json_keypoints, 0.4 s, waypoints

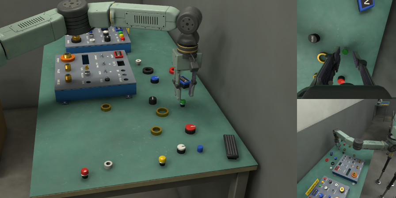R 850 -160 56, 0 0 -100, 95 -31 0, 35. Base. Camera 220 -1000 664, 43 74 -52, 87 -50 1
{"arm": {"points": [849.8, -160.3, 175.8, 823.4, -152.0, 55.8, 875.8, -168.8, 55.8]}, "base": [0.0, 0.0, 0.000]}

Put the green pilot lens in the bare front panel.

{"arm": {"points": [845.6, -160.9, 150.7, 819.5, -152.8, 30.7, 871.9, -169.6, 30.8]}, "base": [-0.2, 0.0, 0.000]}
